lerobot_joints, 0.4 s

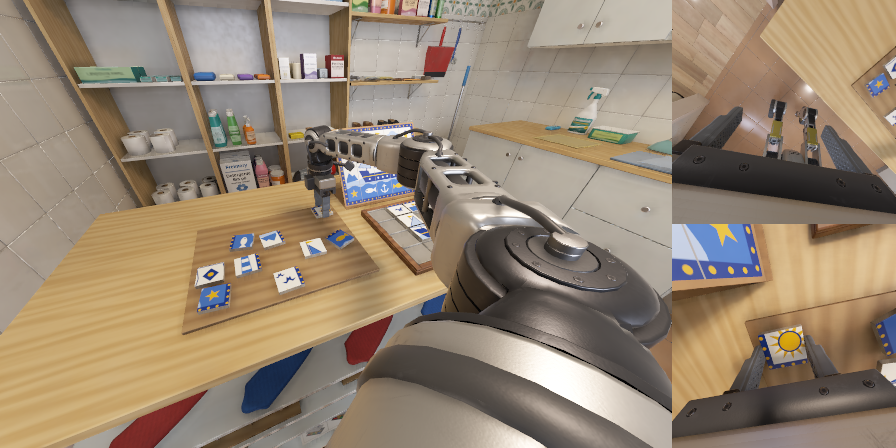R joints 87 61 -90 57 -90 87 114, 499 -511 23, 0 0 -100, -88 47 0, 54. L joints 129 39 -99 104 -57 98 -115, 377 145 246, 0 0 -100, 0 -100 0, 110. Torso joints 381. Base. Head -52 36. Camera 94 -69 390, 50 -64 -58, -78 -62 0
{"right_j1.pos": 87.1, "right_j2.pos": 60.5, "right_j3.pos": -90.0, "right_j4.pos": 56.6, "right_j5.pos": -89.7, "right_j6.pos": 87.2, "right_j7.pos": 113.9, "right_grip.pos": 49, "left_j1.pos": 128.6, "left_j2.pos": 39.2, "left_j3.pos": -98.8, "left_j4.pos": 104.3, "left_j5.pos": -57.4, "left_j6.pos": 98.1, "left_j7.pos": -114.8, "left_grip.pos": 100, "t1.pos": 380.5, "forward.pos": 0.0, "left.pos": 0.0, "turn_left.pos": 0.0, "pan.pos": -51.7, "tilt.pos": 35.6}

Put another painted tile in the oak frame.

{"right_j1.pos": 88.7, "right_j2.pos": 61.9, "right_j3.pos": -89.7, "right_j4.pos": 58.9, "right_j5.pos": -90.0, "right_j6.pos": 89.1, "right_j7.pos": 114.9, "right_grip.pos": 41, "left_j1.pos": 128.6, "left_j2.pos": 39.2, "left_j3.pos": -98.8, "left_j4.pos": 104.4, "left_j5.pos": -57.3, "left_j6.pos": 98.1, "left_j7.pos": -114.8, "left_grip.pos": 100, "t1.pos": 380.5, "forward.pos": 0.0, "left.pos": 0.0, "turn_left.pos": 0.0, "pan.pos": -51.7, "tilt.pos": 35.6}
